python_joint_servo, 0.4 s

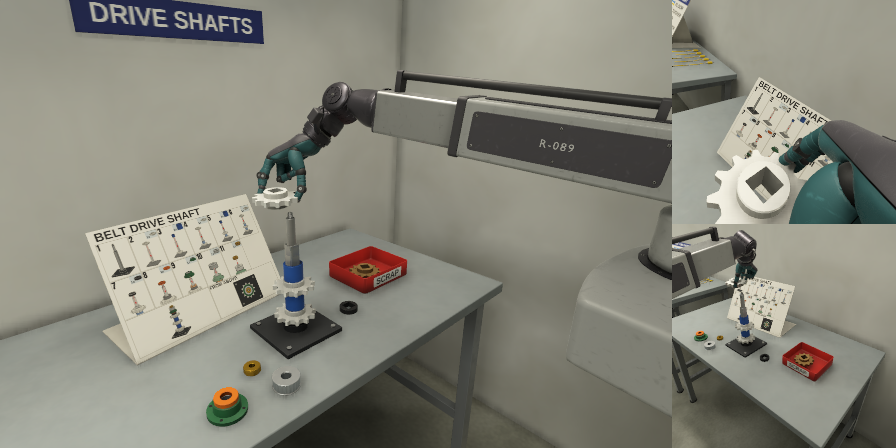R joints -18 96 141 29 -65 -13, 679 331 342, -20 31 -93, 83 55 0, 71, tips 15 4 122, 24 88 123, 6 93 123, -8 28 65, -17 31 57. Torso joints 693. Base. Camera -82 680 560, 79 -51 -33, -55 -84 -1
arm.servo_j([-0.321, 1.684, 0.141, 0.508, -1.139, -0.221])
arm.gripper.move(0.071)
arm.move_thumb(0.015, 0.004, 0.122)
arm.move_index(0.024, 0.088, 0.123)
arm.move_middle(0.006, 0.093, 0.123)
arm.move_ring(-0.008, 0.028, 0.065)
arm.move_little(-0.017, 0.031, 0.057)
torso.move(0.693)
base.move(0.000, 0.000, 0.000)

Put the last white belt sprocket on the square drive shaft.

arm.servo_j([-0.267, 1.667, 0.133, 0.538, -1.156, -0.281])
arm.gripper.move(0.057)
arm.move_thumb(0.016, 0.028, 0.120)
arm.move_index(0.023, 0.075, 0.124)
arm.move_middle(0.006, 0.080, 0.122)
arm.move_ring(-0.008, 0.029, 0.064)
arm.move_little(-0.016, 0.031, 0.058)
